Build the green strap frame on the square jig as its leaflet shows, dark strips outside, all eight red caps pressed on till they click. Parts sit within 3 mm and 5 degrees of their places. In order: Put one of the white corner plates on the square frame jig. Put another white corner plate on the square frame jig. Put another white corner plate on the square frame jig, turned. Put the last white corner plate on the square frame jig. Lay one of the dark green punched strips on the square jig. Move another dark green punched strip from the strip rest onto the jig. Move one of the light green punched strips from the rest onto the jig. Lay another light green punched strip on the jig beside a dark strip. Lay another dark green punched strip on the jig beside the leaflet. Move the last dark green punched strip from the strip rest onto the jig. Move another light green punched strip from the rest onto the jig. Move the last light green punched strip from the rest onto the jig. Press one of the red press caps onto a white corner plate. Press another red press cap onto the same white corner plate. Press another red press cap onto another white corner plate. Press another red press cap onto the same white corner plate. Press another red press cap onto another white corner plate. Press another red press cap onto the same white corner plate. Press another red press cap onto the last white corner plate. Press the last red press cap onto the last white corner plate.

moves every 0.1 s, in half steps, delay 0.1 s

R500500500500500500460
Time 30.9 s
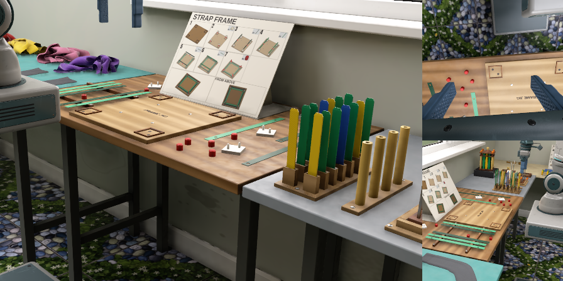C518 R452532559500600500428500569110e374433553

R514506505500498500460
R537516513500494500460
R562528523500492500482
R579534530500490500500
R587540531500488500500
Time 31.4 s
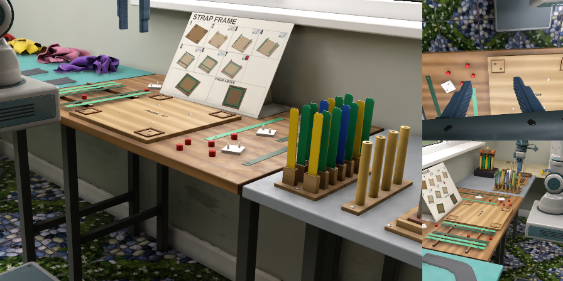C518 R462536562500600500425500566060e383433560

R589542531500486500500
R589544531500486498500
R589546533500488498500
R587546533500488500500
R587548533502486500500
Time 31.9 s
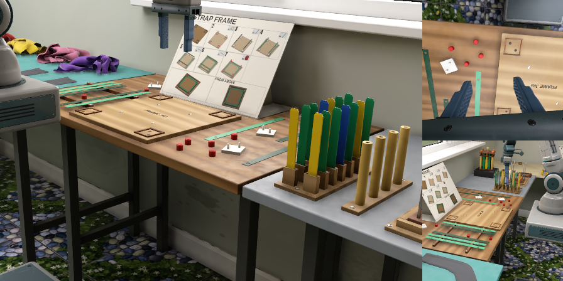C518 R485548571500600499417500556060e409441577

R587550531502486498500
R587552529500488498500
R585552531500488498500
R583554531502486498500
R583556529502488498500
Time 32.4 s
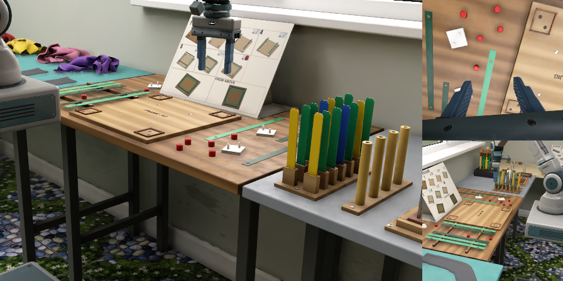C518 R509562579500600500411500545060e432456585

R583560527500488498500
R579562530500486498500
R577564528500486498500
R574564526500488498500
R570564524502488500500
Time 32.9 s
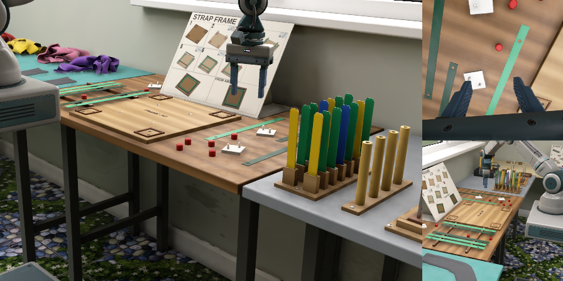C518 R530579586500600499406500534060e450477587

R558558521502490500500
R545546514500492498500
R527528510
hold
R502500500
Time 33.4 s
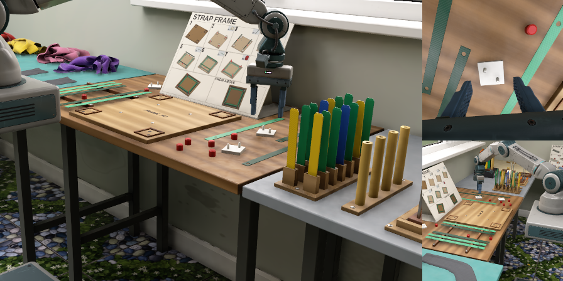C518 R542591590500600499404500527060e461497586

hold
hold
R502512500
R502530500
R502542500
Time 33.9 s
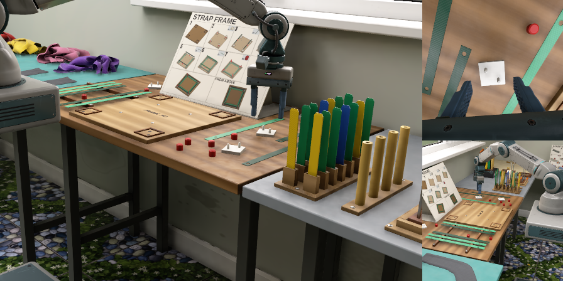C518 R542593590500600499404500527060e461498586

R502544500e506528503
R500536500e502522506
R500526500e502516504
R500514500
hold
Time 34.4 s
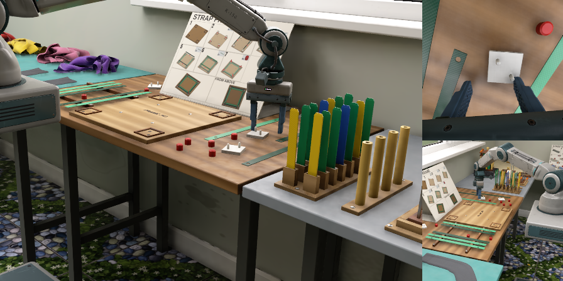C518 R542602590500600499404500527060e463504587

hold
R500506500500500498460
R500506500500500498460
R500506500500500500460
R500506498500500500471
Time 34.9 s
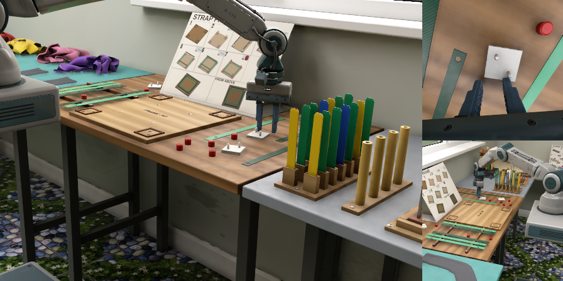C518 R542602590501600500404501527019e463504587

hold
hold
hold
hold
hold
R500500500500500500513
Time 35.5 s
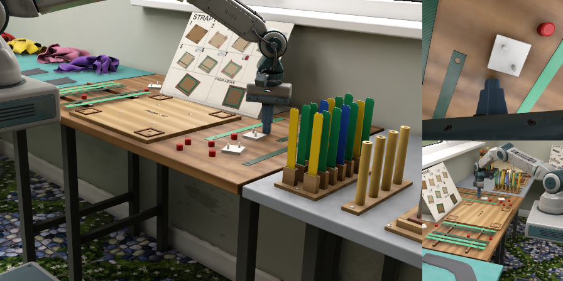C518 R542603590501600500404501527000e463504587

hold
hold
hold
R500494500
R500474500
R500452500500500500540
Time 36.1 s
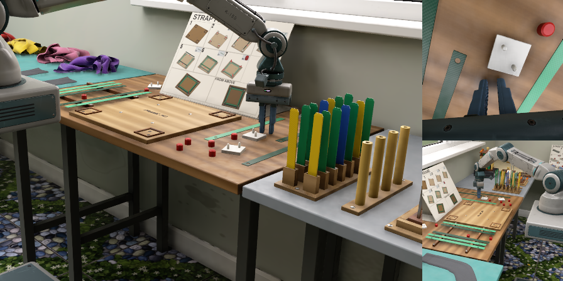C518 R542602590501600500404501527013e463504587

R500446500500500500540
R498454500500500500533
R498474500
hold
hold
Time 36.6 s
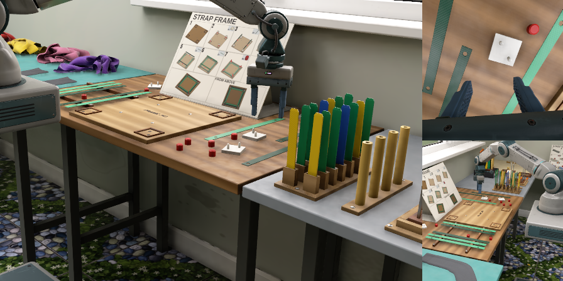C518 R542591590501600500404501527060e461497587

hold
hold
hold
R489500491500514500500
R478500480500528500500
R474498474500534500500
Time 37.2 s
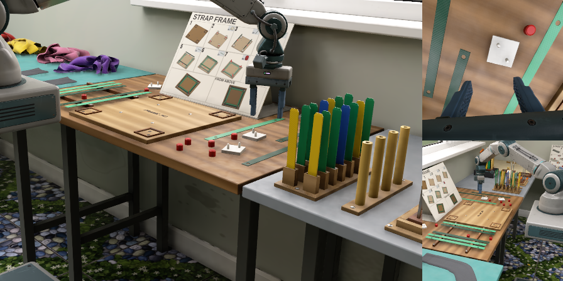C518 R541591589501600500406501534060e461496587

R474498474500534500500
R474500474500532500500
R476500476500530500500
R485500485500520500500
hold
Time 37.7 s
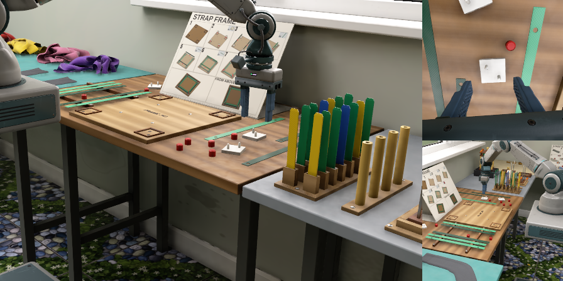C518 R534591582501600500420501560060e457489587

R498500500
hold
R500502500
R500520500
R500538500500500502500
R500544498
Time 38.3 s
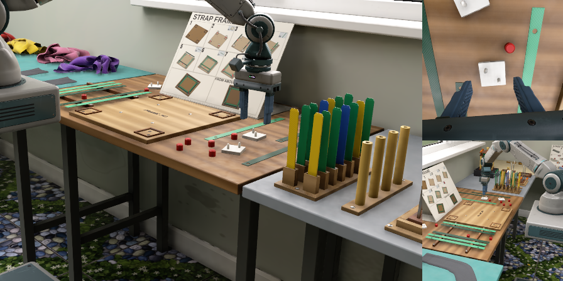C518 R534594582501600500420501561060e457489587

R500540498
R500532500e507522507
R500522502
hold
hold
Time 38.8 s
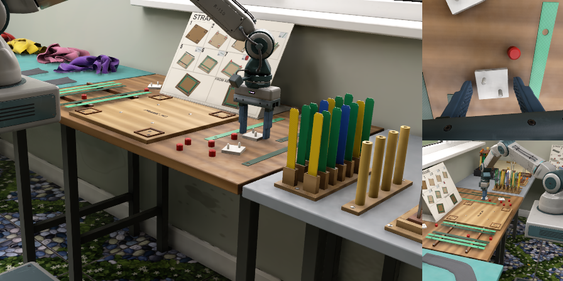C518 R534603582500600500420500561060e460495588

R500500500500500500460
R500500500500500500460
R500500500500500500460
R500500500500500500490
R500500500500500500490
R500500500500500500490
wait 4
R500474500
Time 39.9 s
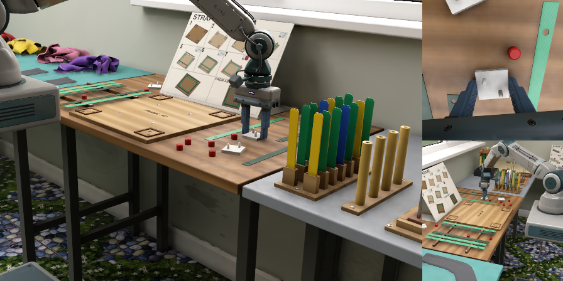C518 R534603582500600500420500561045e460496588

R496448498
R474430496
R447432494500502500500
R423448494500504500500
R407470492500506500500
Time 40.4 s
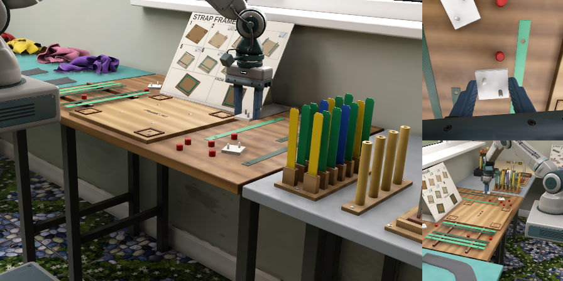C518 R526588581501600500421501561045e454483588

R399488488500506502500
R395496489498506502500
R395498489
R397498489500504500500e450450502
R397498489500506502500e452454498
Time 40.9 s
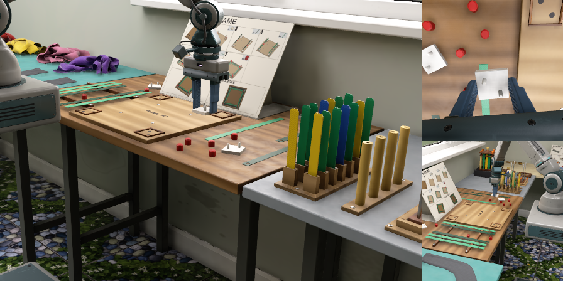C518 R499586579501600500424501565045e440464588

R397500490500506502500e453458492
R399500490500504502500
R407500490500504500500
R425500492500504500500
R443500495498504502500
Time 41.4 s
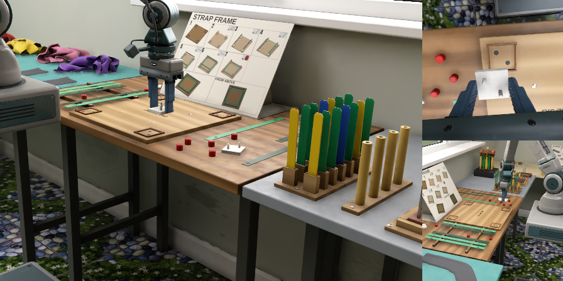C518 R472586576501600500427501569045e427453586

R470500497
hold
hold
R500500500
R500502500
R500520500
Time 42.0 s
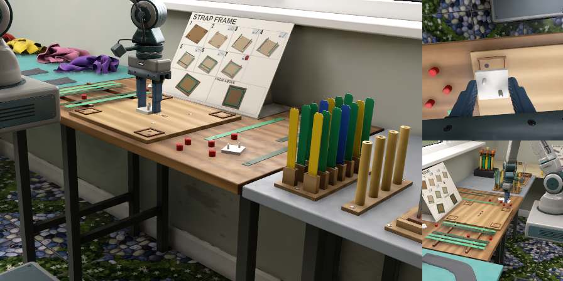C518 R467586576500600499428501570045e424451585

R502540500
R502550500
R500548500
R500536500
R500522500
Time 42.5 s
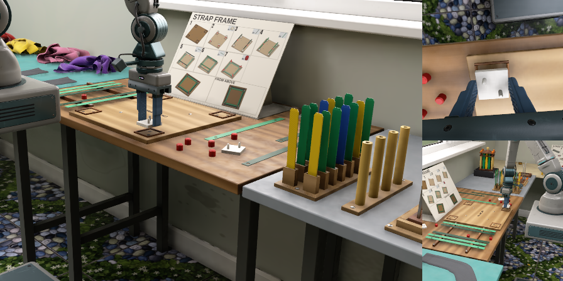C518 R467596576500600499428501570045e432456585

R500514500
R500510500500500498510
R500506500502500500509
hold
R500500498500500500500
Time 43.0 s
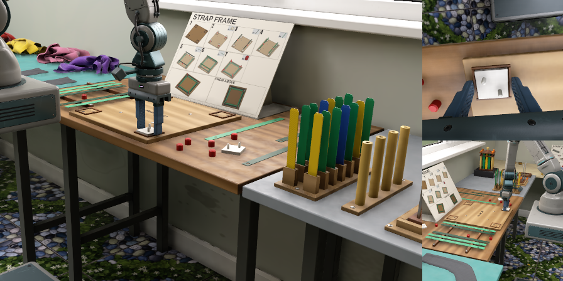C518 R467600576500600500428501570055e436459583

R500500500
hold
hold
R500476500
R506452498500498500500
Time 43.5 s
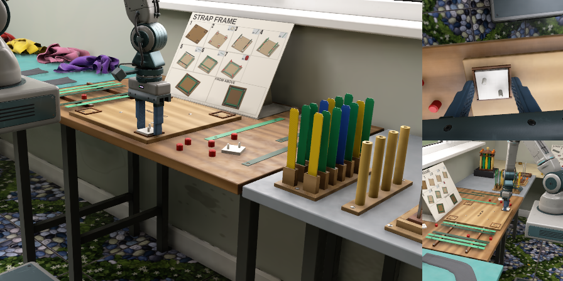C518 R467600575500600500428501570054e436459583

R529444488500492500500
R560452475500486500506
R584470467500482500500e515508493
R591484462500480500500
R595496462500480500500
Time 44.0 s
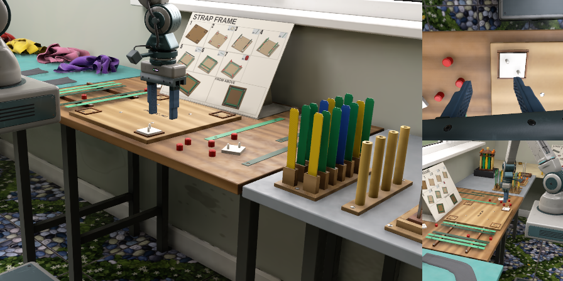C518 R478588571501600500422501563060e432455582

R595502460500480500500
R595504462500480500500
R593506464500480500500
R589508464500480498500
R583512465500482498500
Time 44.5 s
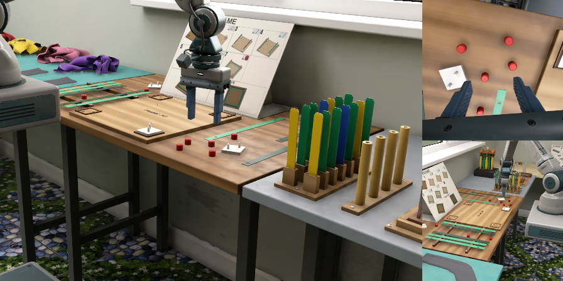C518 R504588560500600500412500547060e445465576

R568514472500486498500
R549514482500490500500
R525508490500494500500
hold
hold
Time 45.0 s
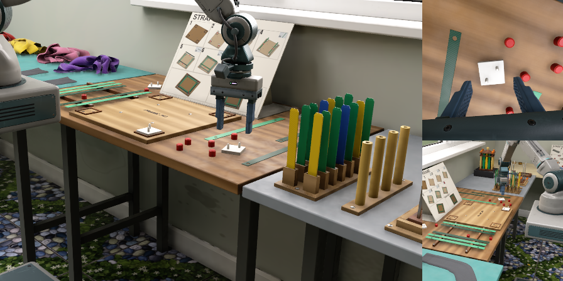C518 R519591554500600500407500536060e454476571

hold
R500518500
R500538500500498498500
R500546500e516526503
R500542500e514526505
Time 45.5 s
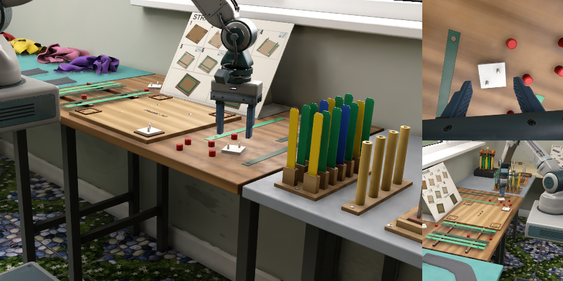C518 R519595554500600500406501535060e455478570

R500532500
R500520500
R500508500
hold
hold
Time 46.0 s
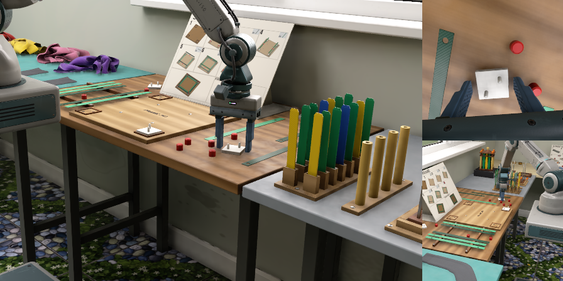C518 R519603554501600500406501535060e458482571

R500500500500500500460
R500500500500500500460
R500500500500500500460
R500500500500500500490
R500500500500500500490
R500500500500500500490
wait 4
R500472500
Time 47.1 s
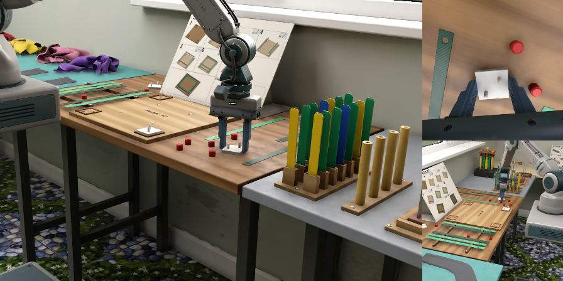C518 R519603554501600500406501535045e458483571

R494444502
R473428518500504500500
R449432534500508502500
R428452550500510502500
R412474557500510500500
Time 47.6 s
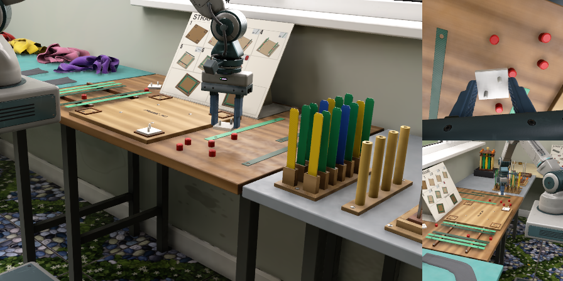C518 R512588559501600500408501539045e450471573

R409490562500510500500
R407496562500512502500e447460541
R407500562500512502500e449466540
R407500562500510500500e447466537
R407498562500510500500
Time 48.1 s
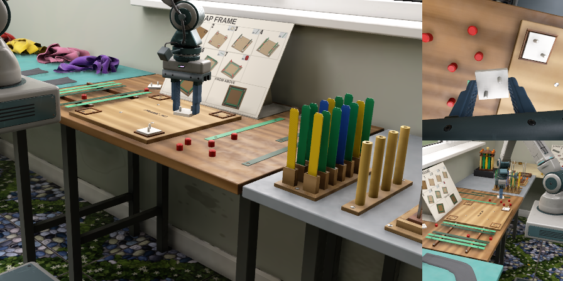C518 R487586576501600500412501548045e435458583

R407498562500510502500
R409500562500510502500
R409500562500510502500
R409500562500510500500
R407500562500510500500
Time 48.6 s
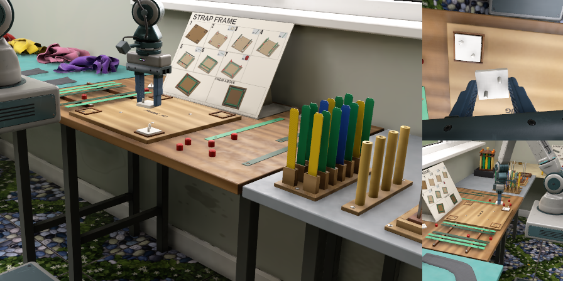C518 R463586593501600500417501556045e421451592

R407500562500510502500
R409498562500510502500
R409498562500510500500
R409500562500510500500
R411500560500510500500e436496531
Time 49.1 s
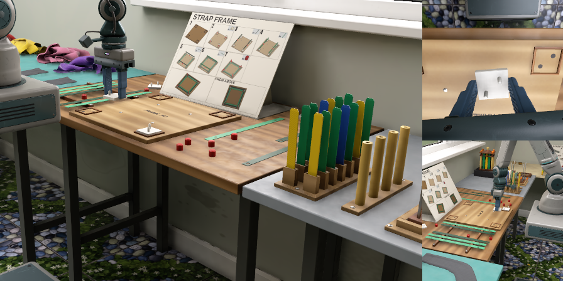C518 R438586610501600499423501564045e405446600

R414500557502510500500e436496527
R428500548502508500500
R447500537500506502500
R472498520500504502500
hold
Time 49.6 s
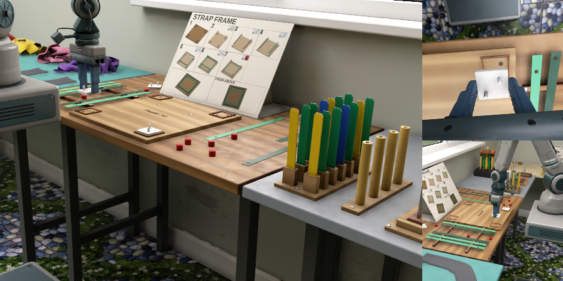C518 R419586623501600500428501569045e390446606

hold
hold
R500522500
R500542500
R502552500
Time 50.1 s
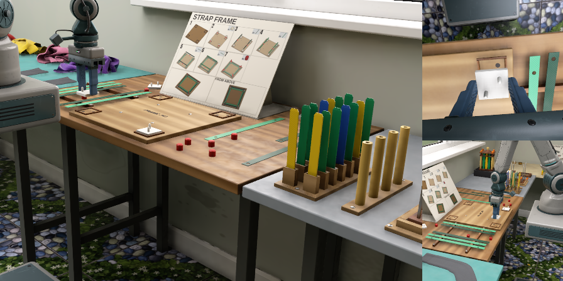C518 R418589623501600500428501570045e390447608

R500548500
R500536498
R500522500
R500514500
R500510500500500500510
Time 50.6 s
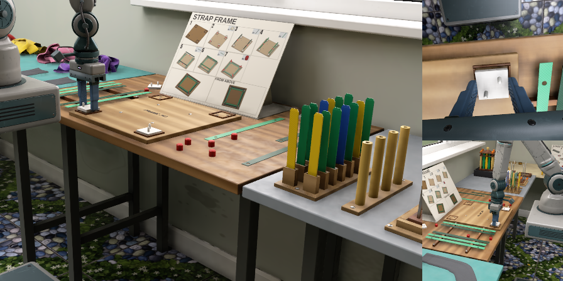C518 R419599623501600500428501570045e402454613

R500506500500500500509
hold
hold
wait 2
R500494500
R500482500e498482500
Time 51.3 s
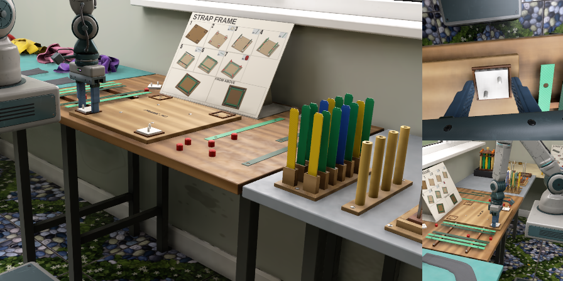C518 R419600623501600500428501570054e404455614

R500468500e502468502
R502462500e504462502
R502470500e504470502
R500484500
hold
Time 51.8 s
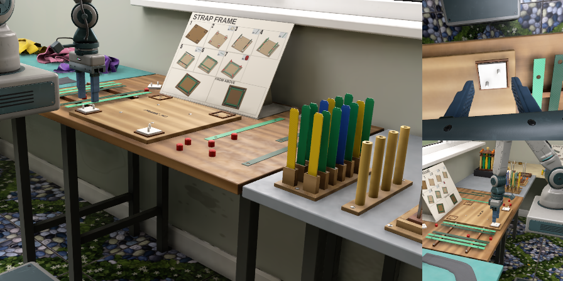C518 R419592623501600500428501570054e404447614

hold
hold
hold
R502492520500506500506
R503484542500512500500
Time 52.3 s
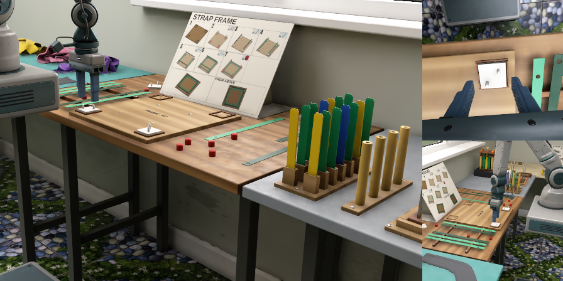C518 R419592623501600500429501570054e404447614

R503478562500518500500
R506478570500522500500
R505486562500520500500
R504494548500514500500
R502498526
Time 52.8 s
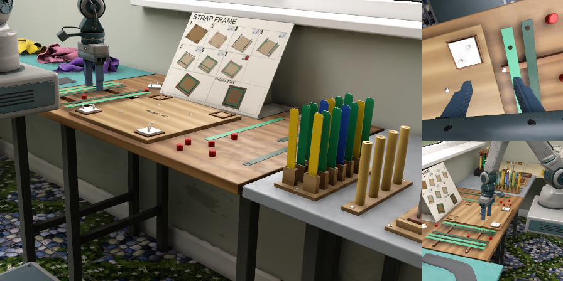C518 R420587639500600500441500581060e389448621

hold
hold
hold
B501500500
B509500499
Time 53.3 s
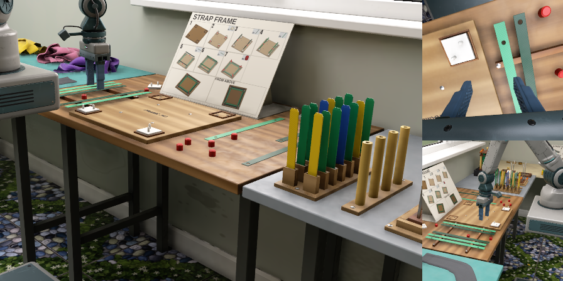C518 R420587642500600500443500582060e387449622

B523500496
B538500494
B549500492
B554499491
B554499490
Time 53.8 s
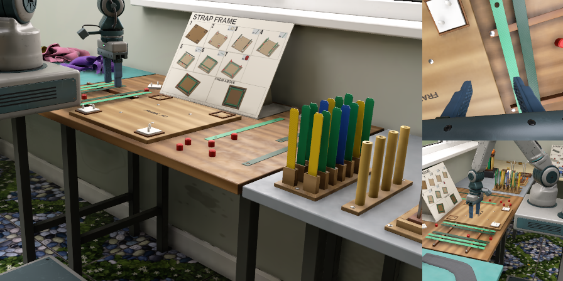C518 R434587653501600500444500583060e398449632

B548499492
B536500496
B521500498
hold
hold
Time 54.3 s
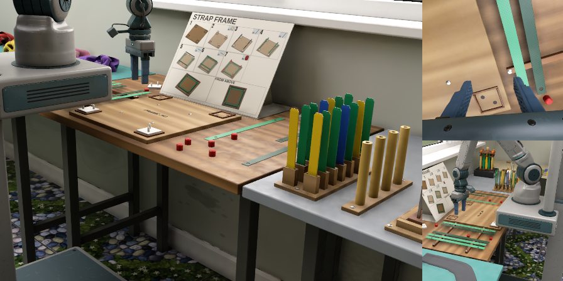C518 R450587666500600500446500584060e415449648

hold
hold
hold
R496498524500508500500
R494498553500516500500
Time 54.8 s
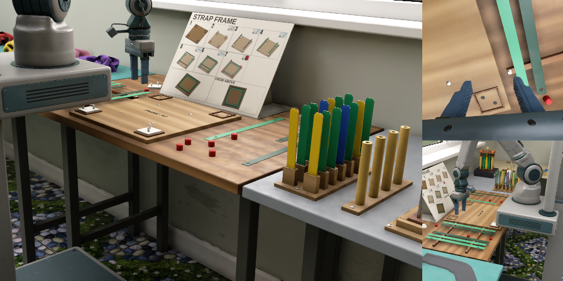C518 R449587666500600500447500585060e415449647

R492500579500522500500
R496500595500528500500
R500500602500530500500
R505502604500532500500
R511506603502532500500
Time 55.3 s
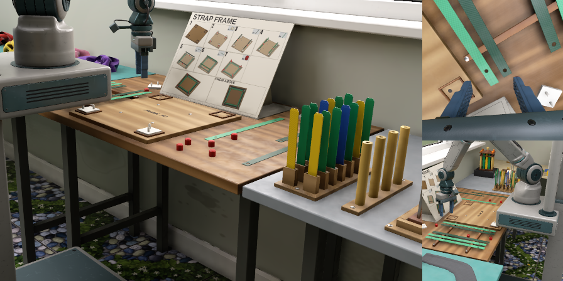C518 R449587689500600500468500595060e405457657

R517508603502530500500
R522512599502530500500
R524516590500528500500e499568542
R522516570500522500500e503560534
R518514551502516500500
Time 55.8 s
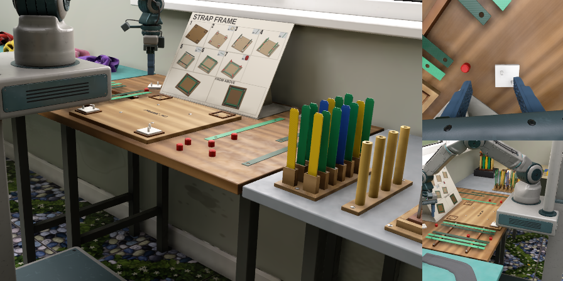C518 R454590715500600499495501600060e402474669

R512508525
R505502508
hold
hold
R500520500
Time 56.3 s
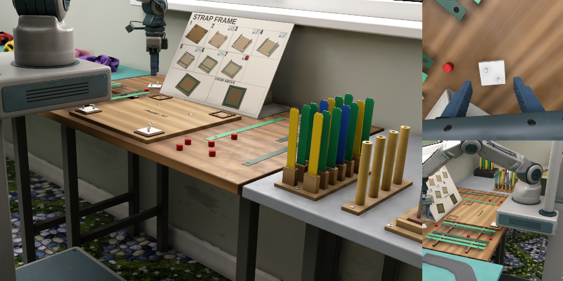C518 R456591720500600500500500600060e404480672

R500538500
R502546500
R502540498
R500532498
R498520500
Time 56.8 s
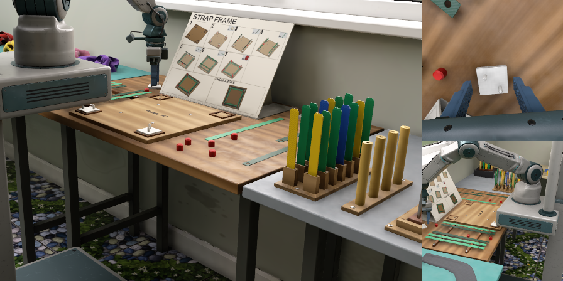C518 R456601720500600500500500600060e405485674

R500510500
hold
hold
R500500500500500500460
R500500500500500500460
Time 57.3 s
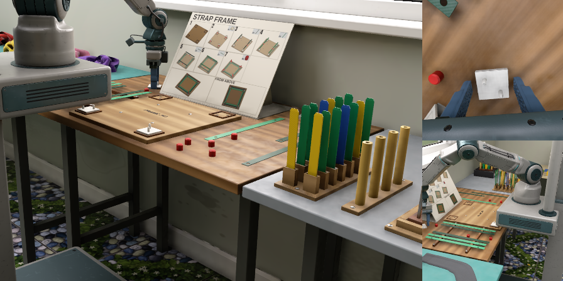C518 R456603720500600500500500600058e406487675

R500500500500500500460
R500498500500500500490
R500498500500500500490
R500500500500500500490
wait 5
R500472500
R500444496500498500500
